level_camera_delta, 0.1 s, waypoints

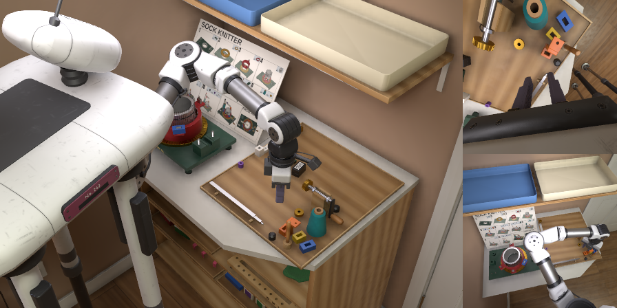R 108 1045 1031, -1 100 0, -9 0 -100, 28. Base. Camera 1179, -1 66 75, 100 2 0

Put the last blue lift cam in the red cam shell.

R566521432500465499500 B500500500
